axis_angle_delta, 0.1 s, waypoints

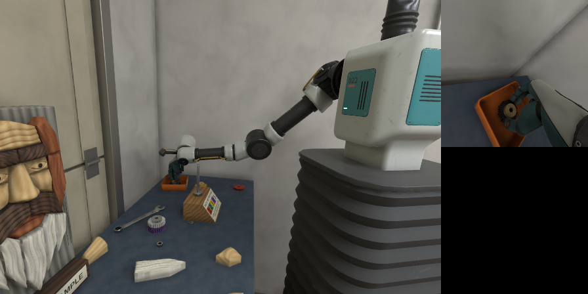R 540 -530 873, 0 0 -100, 39 -92 0, 37, tips 15 21 124, 24 73 126, 7 73 125, -10 40 66, -22 39 60. Base. Camera 494 480 1275, -17 -96 -23, -99 16 4

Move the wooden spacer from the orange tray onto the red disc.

position: 0.0 0.0 -0.1; rotation: 0.71 -0.71 -0.01 0.5; gripper: 3.1; thumb: 0.0 0.4 -0.1; index: 0.0 -0.3 0.0; middle: 0.0 -0.3 0.0; ring: 0.0 0.0 -0.1; little: 0.0 0.0 0.0
base: 0.0 0.0 0.0
